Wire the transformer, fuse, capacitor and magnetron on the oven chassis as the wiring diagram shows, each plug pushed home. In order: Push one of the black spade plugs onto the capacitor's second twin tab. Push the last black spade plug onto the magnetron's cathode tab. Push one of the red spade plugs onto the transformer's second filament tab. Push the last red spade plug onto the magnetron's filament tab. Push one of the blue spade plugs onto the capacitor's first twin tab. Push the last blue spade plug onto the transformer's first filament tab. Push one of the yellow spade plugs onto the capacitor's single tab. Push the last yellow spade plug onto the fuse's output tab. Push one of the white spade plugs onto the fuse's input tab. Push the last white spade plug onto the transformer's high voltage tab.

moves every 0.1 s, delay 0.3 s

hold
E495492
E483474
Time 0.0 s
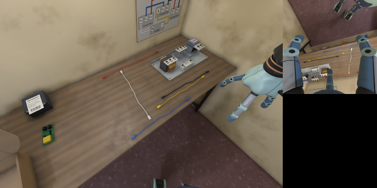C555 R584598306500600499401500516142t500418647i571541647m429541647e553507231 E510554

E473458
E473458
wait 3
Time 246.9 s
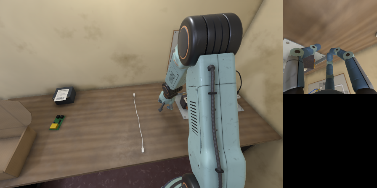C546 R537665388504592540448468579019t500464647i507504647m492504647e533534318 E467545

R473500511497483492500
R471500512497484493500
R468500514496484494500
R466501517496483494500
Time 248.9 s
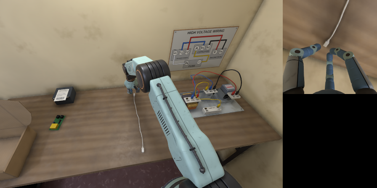C546 R482675424499598520400500496019t500464647i507504647m492504647e510574339 E467545

R499516502498503500500
R499520501
R500518500
R500513500
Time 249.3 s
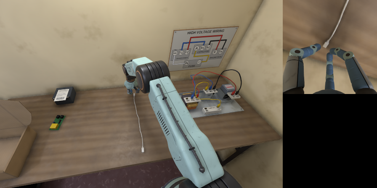C546 R482679424500598519400500498019t500464647i507504647m492504647e509577340 E467545

R500508500
R500504500
hold
Ri500501501
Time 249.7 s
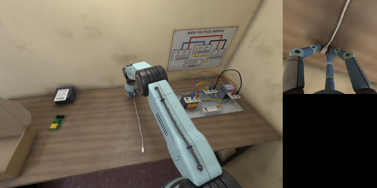C546 R482685424500598519400500499019t500464647i507504647m492504647e509581341 E467545

Ri501502501
Rt500505500i497499501m504498500
hold
Rt500505500
Rt500505500
Rt500505500i498499499
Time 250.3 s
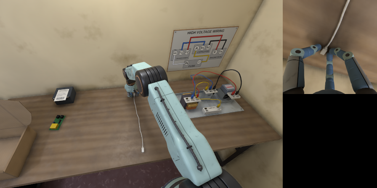C546 R482685424500598519400500499015t500468647i505503647m492503648e509581342 E467545

Rt500506500
Rt500506500
Rt500506500
Rt500508497i488494493m515493492
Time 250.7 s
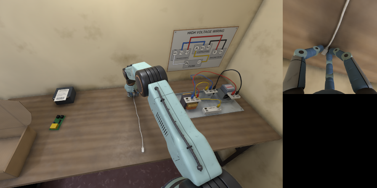C546 R481685424500598519400500499011t500474647i505502647m492502648e509581342 E467545

Rt500523487i471484474m533483472
Rt500535475i460477452m543477449
R500498500t500537473i458476445m545476442
R500493500t500532479i461478455m541478452
